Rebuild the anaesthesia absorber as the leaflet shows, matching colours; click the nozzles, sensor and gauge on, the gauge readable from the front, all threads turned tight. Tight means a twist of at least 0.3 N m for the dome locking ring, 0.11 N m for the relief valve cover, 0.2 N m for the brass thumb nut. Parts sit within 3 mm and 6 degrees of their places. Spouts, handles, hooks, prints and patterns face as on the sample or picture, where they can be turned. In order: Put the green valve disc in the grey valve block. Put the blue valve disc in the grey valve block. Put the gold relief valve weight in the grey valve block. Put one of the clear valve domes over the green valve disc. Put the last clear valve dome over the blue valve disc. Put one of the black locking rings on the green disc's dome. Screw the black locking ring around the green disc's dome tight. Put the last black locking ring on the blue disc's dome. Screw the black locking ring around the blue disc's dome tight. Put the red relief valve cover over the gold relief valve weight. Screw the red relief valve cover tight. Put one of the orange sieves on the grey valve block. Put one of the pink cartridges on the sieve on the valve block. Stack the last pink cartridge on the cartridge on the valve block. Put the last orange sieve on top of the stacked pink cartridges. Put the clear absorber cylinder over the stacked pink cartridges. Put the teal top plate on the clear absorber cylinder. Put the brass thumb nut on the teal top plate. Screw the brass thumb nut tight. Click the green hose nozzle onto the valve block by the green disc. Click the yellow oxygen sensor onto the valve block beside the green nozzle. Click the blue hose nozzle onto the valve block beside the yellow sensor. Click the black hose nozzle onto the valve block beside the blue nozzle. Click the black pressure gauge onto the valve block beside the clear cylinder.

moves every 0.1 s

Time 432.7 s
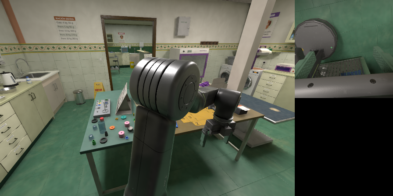C524 R577605354500600500599500516110e506515304 E491525

R499499500
B501501500
B502505500
B505511500
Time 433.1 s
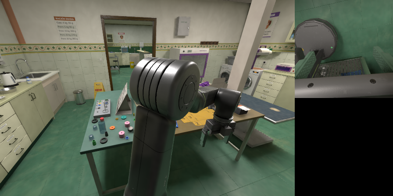C524 R577605354500600500599500516110e506515304 E491525

B508516500
B511521500
R499500500 B513526500
B515532500
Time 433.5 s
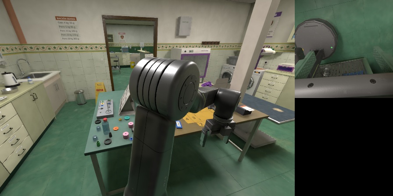C524 R576605354500600500599500516110e505515304 E491525

B517536500
B520540500
B522544500
B524548499
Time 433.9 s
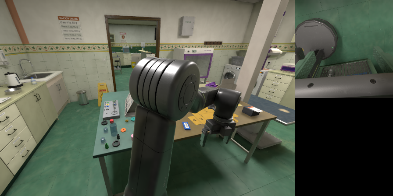C524 R577605354500600500599500516110e505515304 E491525

B525552499
B527555500
B528558500
B530561500
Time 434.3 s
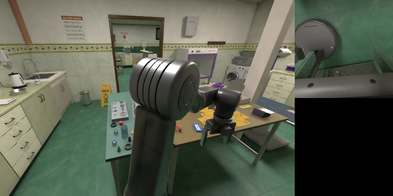C524 R577605354500600500599500516110e505515304 E491525

B531563500
B532564500
B532566499
B532567499
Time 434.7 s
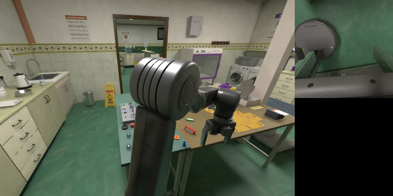C524 R577605354500600500599500516110e509515302 E491525

B533568500
B533567500
B533567500
B532566500
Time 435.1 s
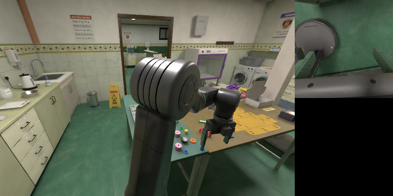C524 R577605354500600500599500516110e506515304 E491525

B532566500
B531564499
B531562499
B529559500
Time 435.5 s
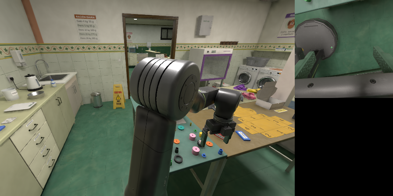C524 R577605354500600500599500516110e509515303 E491525

B528556500
B526553500
B525550500
B522547500
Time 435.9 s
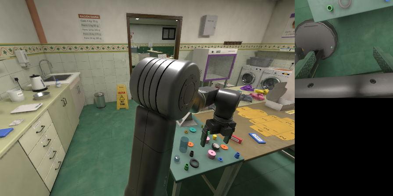C524 R577605354500600500599500516110e509515303 E491525

B521543499
B519538500
B516533500
B514529500
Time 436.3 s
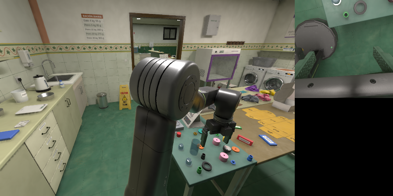C524 R577605354500600500599500516110e508515303 E491525

B512524500
B509519500
B506513500
B504508500
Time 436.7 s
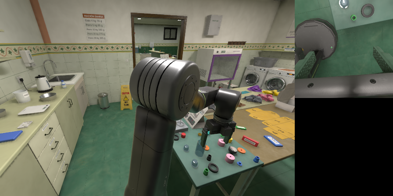C524 R577605354500600500599500516110e506515303 E491525

hold
B505500500
B514499500
B524498500
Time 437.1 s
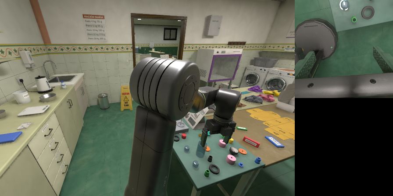C524 R577605354500600500599500516110e506515303 E491525

B533498500
B542498500
B549498500
B555497500
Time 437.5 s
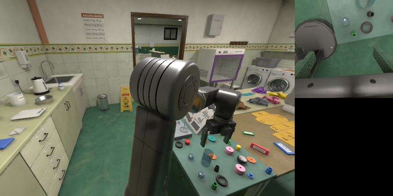C524 R577605354500600500599500516110e506515304 E491525

B560496500
B565496500
B568496500
B570496500
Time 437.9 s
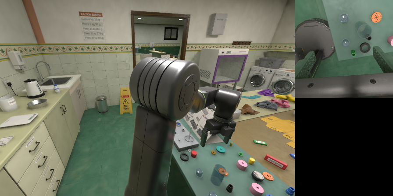C524 R577605354500600500599500516110e506515300 E491525

B571496501
B570496501
B567496500
B563496500
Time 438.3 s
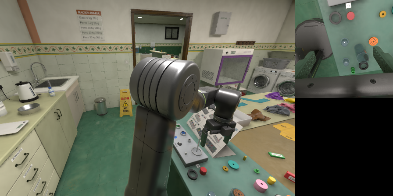C524 R577605354500600500599500516110e506515303 E491525

B559497500
B554497500
B547498500
B538498501
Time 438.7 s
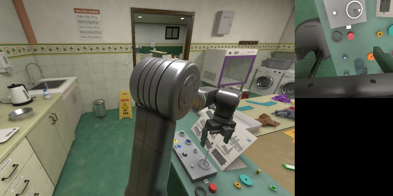C524 R577605354500600500599500516110e506515301 E491525

B530498501
B521498500
B512499500
hold
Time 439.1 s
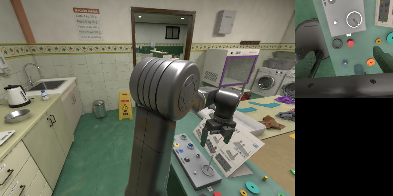C524 R577605354500600500599500516110e506515303 E491525

hold
hold
hold
hold
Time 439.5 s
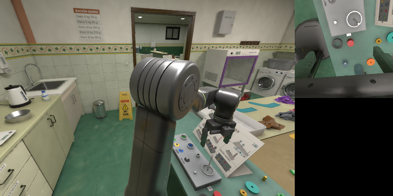C524 R577605354500600500599500516110e506515304 E491525

E493503
E472513
E440529
E407544
